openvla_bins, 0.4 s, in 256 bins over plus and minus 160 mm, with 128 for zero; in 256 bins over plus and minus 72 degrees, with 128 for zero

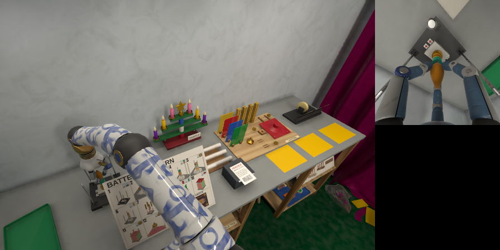R -402 230 840, -3 76 65, -78 39 -49, 24, tips 0 -20 146, 17 9 146, -17 10 146. Base. Camera 858, 0 -76 -65

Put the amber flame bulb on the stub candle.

128 128 128 128 128 128 59 128 123 129 133 131 129 124 131 129 128 128 128
